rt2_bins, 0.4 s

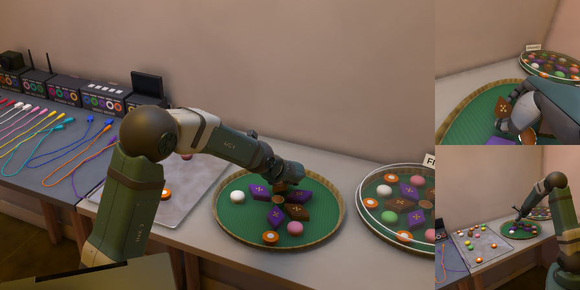R 430 -468 42, 57 4 -82, -10 -99 -12, 24, tips 15 20 124, 15 74 125, 7 44 69. Base. Camera -579 -85 849, 82 -17 -54, -22 -97 -3

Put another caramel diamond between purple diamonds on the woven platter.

0 129 128 119 131 153 152 231 128 128 128 128 128 128 128 128 128 128 128 128
